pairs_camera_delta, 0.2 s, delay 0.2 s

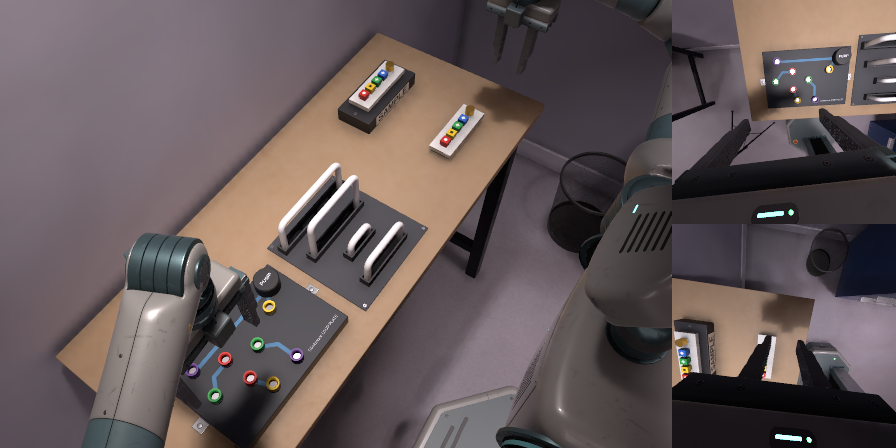R 370 -346 1277, 6 55 84, 80 47 -36, 46. L -161 188 843, 6 54 84, 52 -73 44, 128. Base. Camera 1065, -6 -54 -84

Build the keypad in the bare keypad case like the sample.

done
